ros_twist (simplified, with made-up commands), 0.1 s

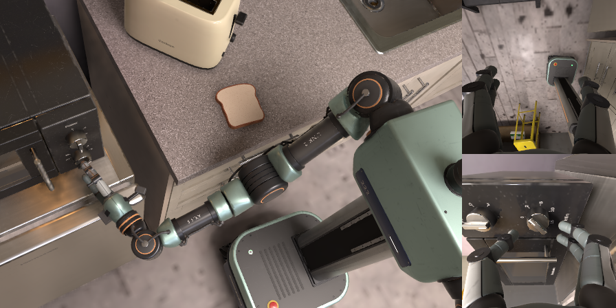R 685 -376 1062, 32 -95 -1, -6 -1 -100, 63, tips 0 -42 146, 12 39 147, -12 37 147. L 412 362 1187, 0 0 -100, 0 -100 0, 126, tips 0 75 145, 12 -74 147, -12 -74 147. Camera 705 42 2194, -30 -28 -91, -91 38 19

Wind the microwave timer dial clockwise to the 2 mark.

right_twist: {linear: {x: -0.026, y: 0.217, z: -0.004}, angular: {x: 0.00, y: 0.00, z: 0.00}}
right_gripper: {position: 0.072}
right_thumb: {thumb_x: 0.000, thumb_y: 0.000, thumb_z: 0.000}
right_index: {index_x: 0.000, index_y: 0.000, index_z: 0.000}
right_middle: {middle_x: 0.000, middle_y: 0.000, middle_z: 0.000}
left_twist: {linear: {x: 0.000, y: 0.000, z: 0.000}, angular: {x: 0.00, y: 0.00, z: 0.00}}
left_gripper: {position: 0.126}
left_thumb: {thumb_x: 0.000, thumb_y: 0.000, thumb_z: 0.000}
left_index: {index_x: 0.000, index_y: 0.000, index_z: 0.000}
left_middle: {middle_x: 0.000, middle_y: 0.000, middle_z: 0.000}
